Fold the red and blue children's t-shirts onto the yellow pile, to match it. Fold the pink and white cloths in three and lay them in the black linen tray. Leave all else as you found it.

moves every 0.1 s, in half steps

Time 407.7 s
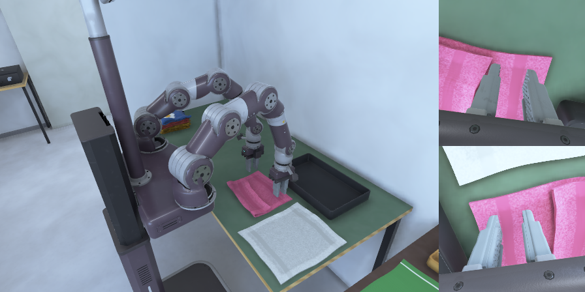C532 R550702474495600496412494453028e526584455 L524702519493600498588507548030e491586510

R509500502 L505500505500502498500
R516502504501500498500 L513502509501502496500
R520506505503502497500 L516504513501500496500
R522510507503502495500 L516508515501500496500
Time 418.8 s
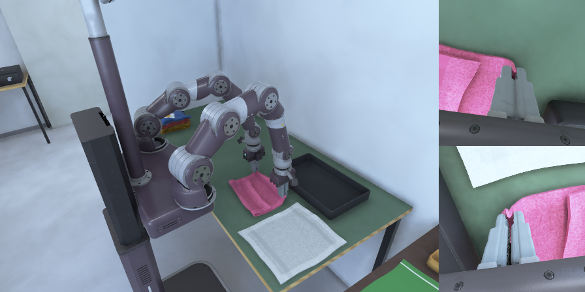C532 R553703474507600506412509453008e526583453 L528706521505600501588495547004e492589511

R483476492504500493500 L486480493502500491500
R481478490504500493500 L486480493503500489500
R479478489505500495500 L484482494503500489500
R479482489503500495500 L483484492502500491500
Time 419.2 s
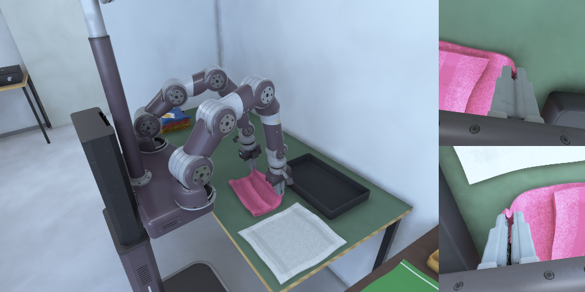C532 R549698472512599510413515453008e523577451 L525702520513599503587487547004e489583510

R479484489503500495500 L483486492502500491500
R479486489505500495500e478488485 L482488492502500491500e497492497
R476488485505500495500e485496491 L482488492501500489500e488484495
R474488486505500495500e496492499 L480490493503500489500e486488493
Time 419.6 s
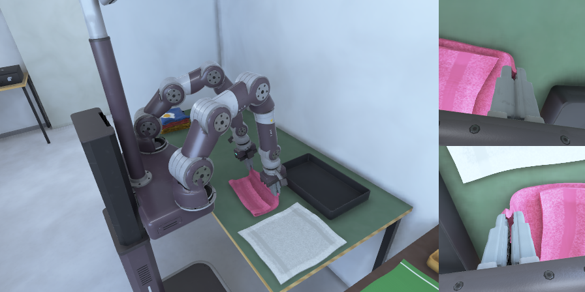C532 R545696469516598512414520454008e519574449 L522700518520598505586480547004e486578509

R474490486505500495500e501490504 L479492491504500491500e486492493
R473498484505500495500e503494503 L481496488501500489500e484496494
R473500484505500495500 L481498488501500489500e484500496
R474500486505500495500 L481500490501500489500
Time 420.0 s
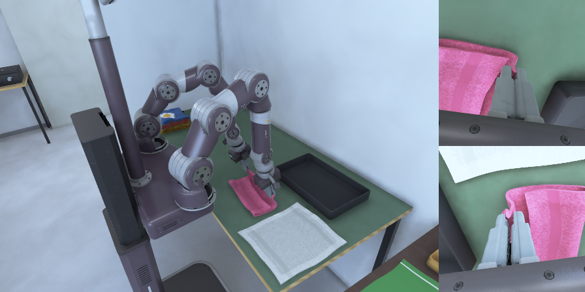C532 R539695466520597516415525455008e518571449 L518699516527596506584473547004e483577507

R474500486505500495500 L479498491501500489500
R476502485505500495500 L479498491501500489500
R476504487505500495500 L482500492502500491500
R478506487505500495500 L484504494504500491500
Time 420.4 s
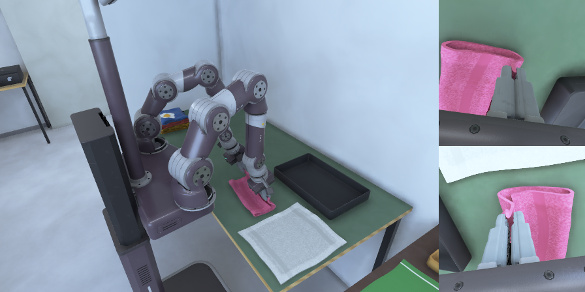C532 R534696464524595520416531456008e517572449 L514699514534594508582466546004e481577507

R482510486504500493500 L484506494503500489500
R481512488505500495500 L486506493501500489500
R479514491505500495500 L486508493501500489500
R481518490507500494500 L486512493503500489500
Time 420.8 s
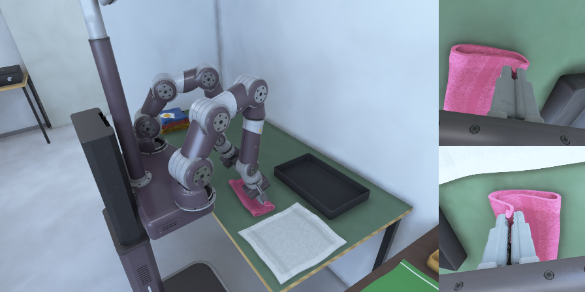C532 R530699461528593524417536457008e518576450 L511701512541591509579459546004e482579506

R485520491506500492500 L488514495503500487500
R488520493506500492500 L491514496503500487500
R490520494506500492500 L491512498503500487500
R495518495 L493510498501500489500
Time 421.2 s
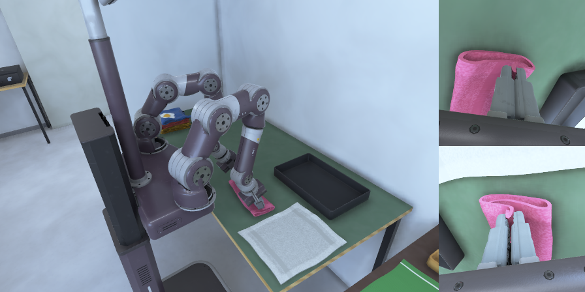C532 R528704460533590528419543459004e519584452 L509705512549586511575451545004e483585506

R495512497503500497500 L496508499502500493500
R498506499
hold
Re413484433 L498500499500500498500
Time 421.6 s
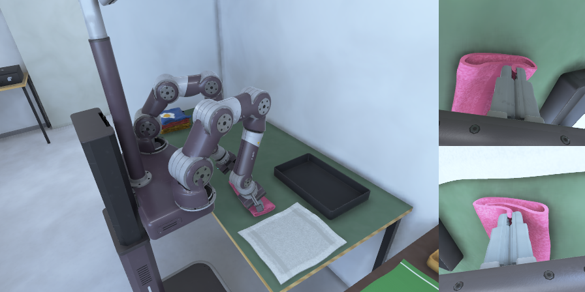C532 R528706460534589530420544459004e521587452 L509705512551585511574450544004e484587506

Re411484434
Re411484434
Re411484434
L500498500
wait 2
Re411484434
R498498500
Re411482434
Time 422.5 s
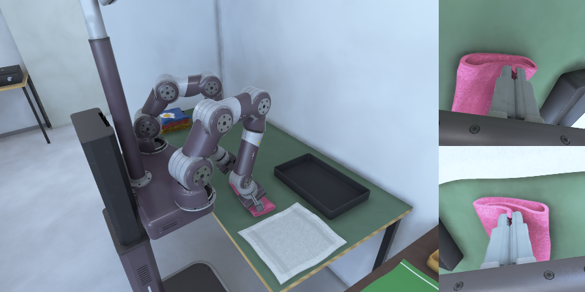C532 R528706460534589530420544459004e520587453 L509706512552585511574449544004e484587506

Re411484434
hold
hold
R496496499498502500526 L496496499500500502525
R493496498497502503500 L493496498499500504500
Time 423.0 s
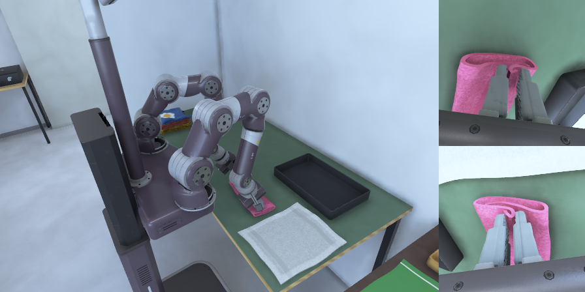C532 R527705460534590529419543460026e520586453 L509705512551585511575450544028e484587506

R490494494493500506500 L490494494498500509500
R488494493492500508500 L486494493498500515500
R483492492490500511500 L483492490496500517500
R481492490489500513500 L481492488495500520500
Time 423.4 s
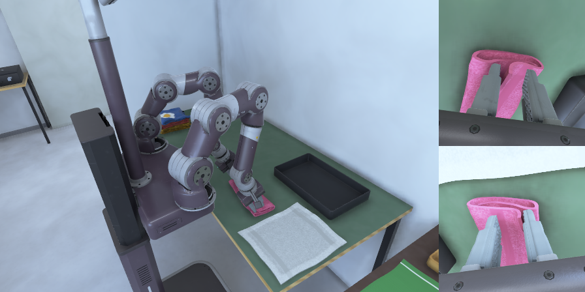C532 R525704458527594523417534457030e518583453 L506704510541591509580460546029e483583505

R477494489487500516500 L476494487495500522500
R474498488489500515500 L474496488495500522500
R476498487489500513500 L474498488495500520500
R481496488489500513500 L474498488495500520500
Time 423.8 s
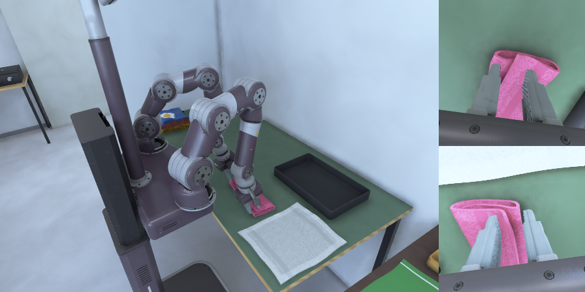C532 R520704456517598514413521455030e517579453 L500704507526596505585475547029e482579504

R485492491489500513500 L477492491497500519500
R492486494490500511500 L484486496497500521500
R495482495490498511500 L489482497497500519500
R497480497492498510500 L491480498496500516500
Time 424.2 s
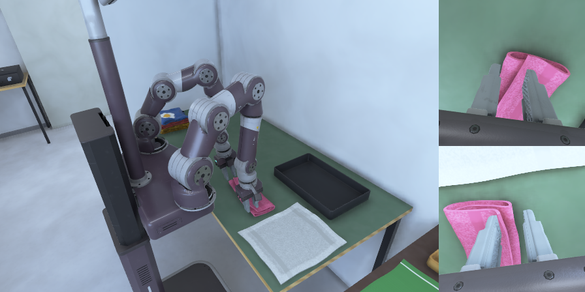C532 R518701455508599507412510453030e516575452 L497701506512599502587489547029e481575503

R498482499493500506500 L494482500497500511500
R498488499 L496488501500500506500
R498494499499500502500 L498494500
L498498499500500502500
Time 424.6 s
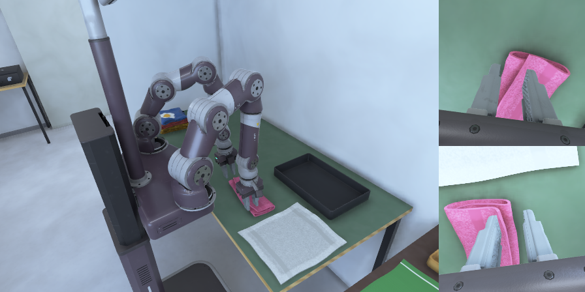C532 R518699454506600504412507453030e515572451 L497699506507600501588493547029e480573503

hold
hold
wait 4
R498500499
hold
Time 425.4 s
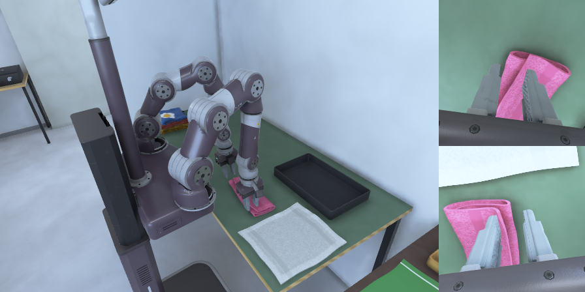C532 R518699454505600504412507453030e515572451 L497699506507600501588493547029e480573503

hold
hold
R502496501498500500515 L500496500500500502516
R509492504497500503500 L502492501499500504500
R519486510494500508500 L505488505500500508500
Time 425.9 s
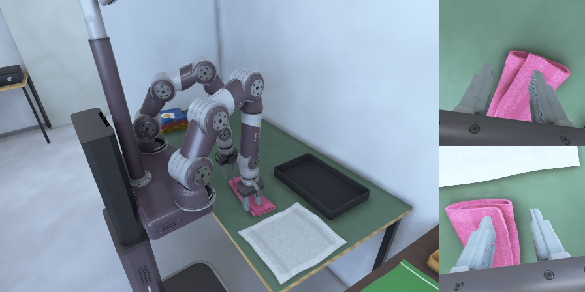C532 R519698455504600503412505453045e515571451 L497698506505600501588495547045e480572503

R526482514491500513500 L508484506499500511500
R528482514487500516500 L510482508497500513500
R528484512485502516500 L510484506496498516500
R518488508489510513500 L509488504497490513500
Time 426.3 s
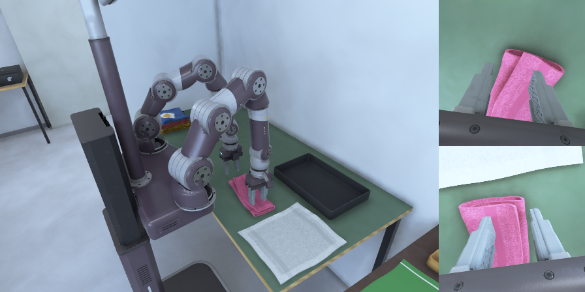C532 R525695458493600494412491453045e517570450 L500695508495600499588505548045e480571504

R509494504494520510500 L507494504498482507500
R505498503497528505500 L505500503497474503500
R500502502499534502500 L504502501496470501500
R500502502500536502500 L504502501496470501500
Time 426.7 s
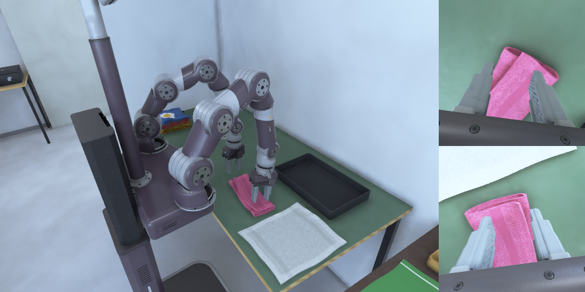C532 R527694459487599493405485472045e519571450 L501695508492600495577509563045e481572506

R500502502500536502500 L506502500496468501500
R500504502500536502500 L504502501496468501500
R500504502500534502500 L502504501496468499500
R500504502500534502500 L504504501496468499500
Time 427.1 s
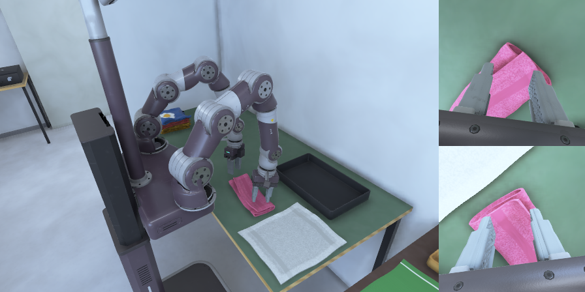C532 R528695459484599498401484498045e521572449 L503695509493599490560512579045e481573508

R500504500500536502500 L504504501496468501500
R500504500500536502500 L504504501496468501500
R500504502500536502500 L504504501498468500500
R502502501499536502500 L504502501498468499500
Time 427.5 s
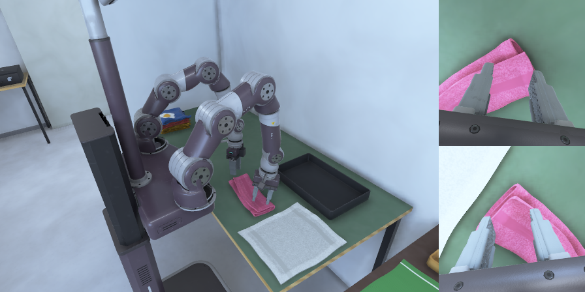C532 R528697460482598503405482526045e523573447 L504697509495599487538514591045e482575510

R502502501499534502500 L504502501496470499500
R500502502500534502500 L504502501496470501500
R500502502500536502500 L504502501496468501500
R502502501500536500500 L504502501496468501500
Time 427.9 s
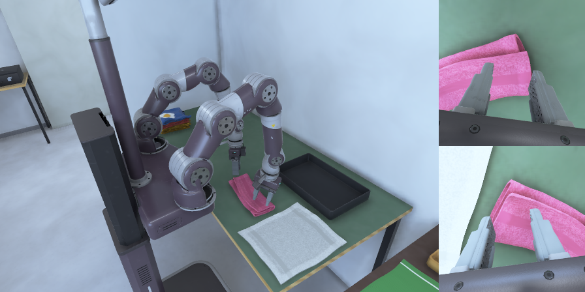C532 R529697460481598507416480550045e524574445 L506697509499599483515517597045e482576511

R502502501500534500500 L504504501496468499500
R502502501500534502500 L507504502496468499500
R502502501500536502500 L507502502496468501500
R503502503500536502500 L505502503496468501500
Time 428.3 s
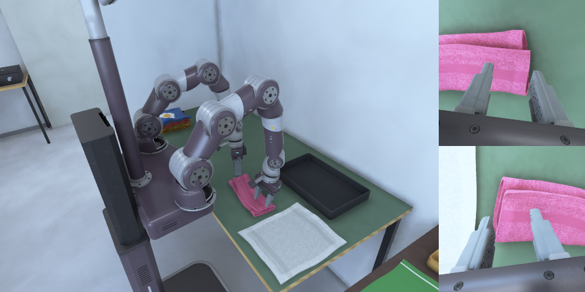C532 R530698460483598512433479571045e525575444 L507699510502598480491520598045e482577513

R502502501500534502500 L504502501498470499500
R502502501500532502500 L504502501498472499500
R502502501500526502500 L504502501498476500500
R500502502500518500500 L502500501498484500500
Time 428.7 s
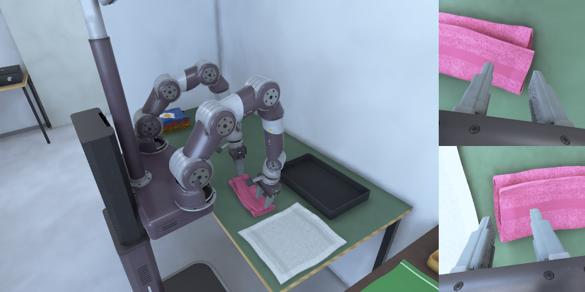C532 R531699461485597516452478585045e525576443 L509699510507598480470521593045e482578514

R498500500500512500500 L500500500498490500500
hold
hold
hold
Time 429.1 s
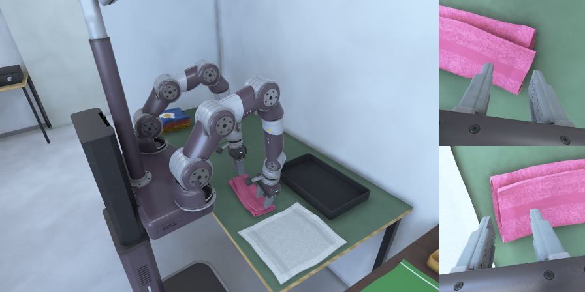C532 R531699461485597517456478587045e525576443 L509700510507598479466522591045e482578514

R500502500 L500500500
R500504500 L500504500
R498510500500498498500 L498510500502500500500
R498514499499498496500 L498514500502502500500
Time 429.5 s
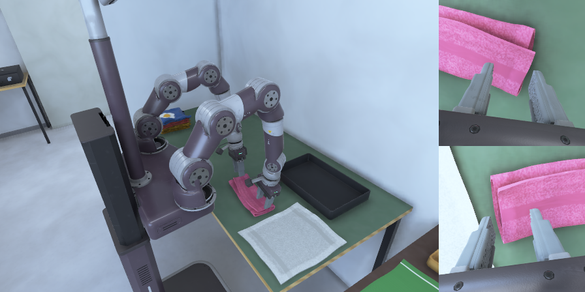C532 R531701461486598517456479587045e525577443 L509701510507598480466521592045e482579514

R498518499499498494500 L499518502502502500500
R500520500499498494500 L499522502504502501500
R500522500499498496500 L500522502504502501500
R500522500499498496500 L500520500504502499500
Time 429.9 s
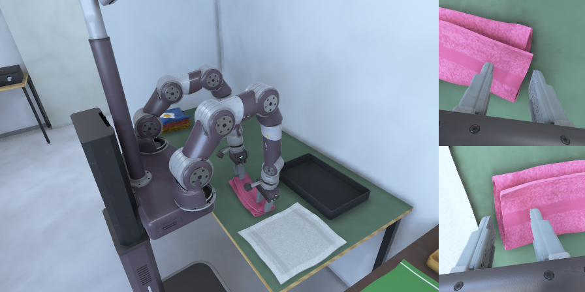C532 R531706461489598516453481586045e525581444 L509706511506598482468519593045e484583514

R500518500499498496500 L498520500502502500500
R498516500499498496500 L499516502502502501500
R498510500499498496500 L498512500
R500506500 L498506500
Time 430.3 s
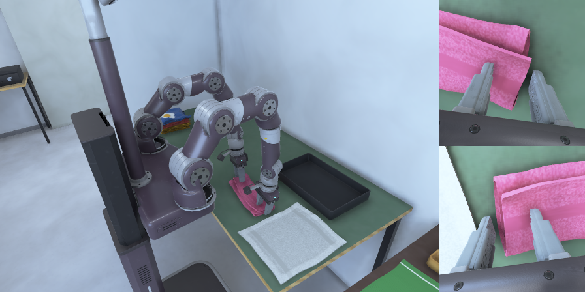C532 R531709462491599515452483586045e524585445 L509710511505598483469518593045e486586514

L498502500
hold
hold
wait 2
R498502499 L498500499
